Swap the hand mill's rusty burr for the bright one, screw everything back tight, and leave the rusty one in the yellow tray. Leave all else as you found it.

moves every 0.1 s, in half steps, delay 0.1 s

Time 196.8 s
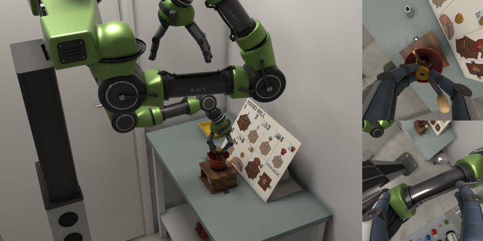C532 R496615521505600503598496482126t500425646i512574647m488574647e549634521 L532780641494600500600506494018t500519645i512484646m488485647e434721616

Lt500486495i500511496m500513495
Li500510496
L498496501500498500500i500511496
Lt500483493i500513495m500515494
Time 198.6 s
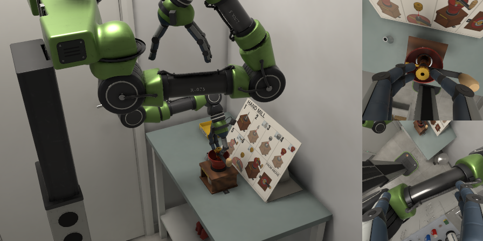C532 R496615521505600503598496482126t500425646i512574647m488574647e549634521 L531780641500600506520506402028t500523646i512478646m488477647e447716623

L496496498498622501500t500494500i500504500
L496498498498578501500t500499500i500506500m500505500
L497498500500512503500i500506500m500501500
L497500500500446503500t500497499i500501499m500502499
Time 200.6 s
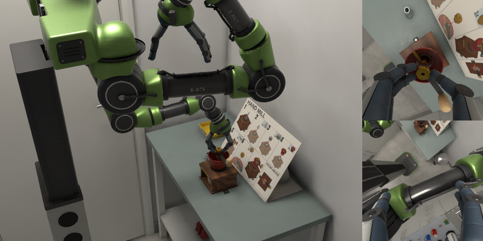C532 R496615521505600503598496482126t500425646i512574647m488574647e549635521 L531780641495600504585506447028t500524645i512478646m488478646e438720618

L499498498499648498500m500499500
L499496498497648500500m500499500
L497496500498646501500t500496500i500504500m500505500
L497496500498646501500m500505500
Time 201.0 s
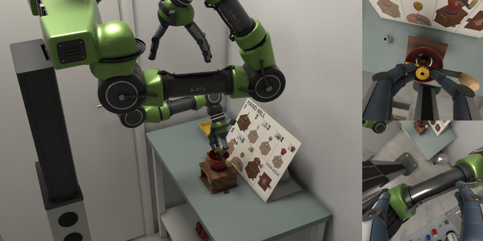C532 R496615521505600503598496482126t500425646i512574647m488574647e549634521 L531780641499600506530506405029t500524645i512478646m488478647e447716623

L496498498498620501500t500496500m500505500
L496498498498578501500t500496500i500504500m500505500
L496498498498512501500t500501500i500504500m500505500
L499498498498446501500t500494498i500506498m500505498
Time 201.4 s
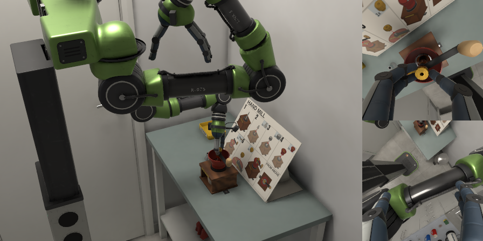C532 R496615521505600503598496482126t500425646i512574647m488574647e549634521 L531780641503600505470506405022t500520646i512481647m488483647e454713625

L500498500500396500500t500486494i500512495m500511495
L500498500500368500500t500479491i500516494m500516493
L500496500500356500500i500514495
L500496500499352498500i500514495
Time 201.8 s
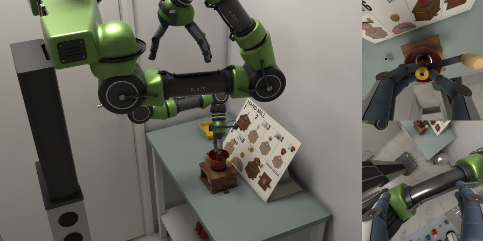C532 R496615521505600503598496482126t500425646i512574647m488574647e549634521 L531780641498600506530507405018t500519644i512483646m488484646e447716623

L498496501498352497500
L498496501498352497500
L498496501499352496500
L497496502500352497500
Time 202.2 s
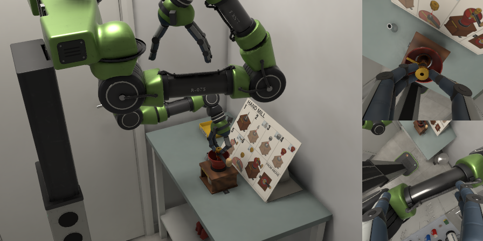C532 R496615521505600503598496482126t500425646i512574647m488574647e549634521 L532780641494600502590506456018t500519644i512483646m488485646e437720618

L498496501501376494500
L498496501501418494500
hold
L498496501
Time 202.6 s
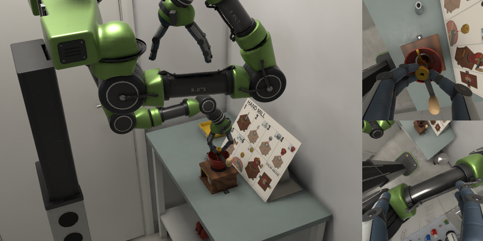C532 R496615521505600503598496482126t500425646i512574647m488574647e549634521 L532780641495600500600505507018t500519644i512484646m488485646e433721616

hold
hold
L498496501500500500500t500485495i500510497m500511496
L497496500500508500500t500495499i500504499m500504499
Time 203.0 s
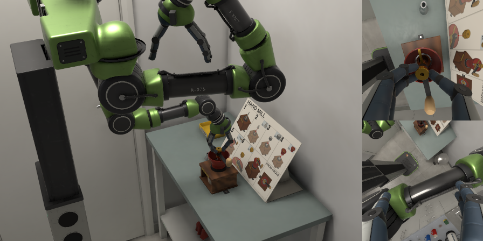C532 R496615521505600503598496482126t500425646i512574647m488574647e549634521 L532780641495600500599505510018t500519645i512483646m488484646e433721615

L497496500500546500500t500501500i500499500m500499500
L497498500500588500500t500502500i500498500m500498500
L497498500500622500500t500502500i500497500m500497500
L498498497500638500500t500502500m500497500
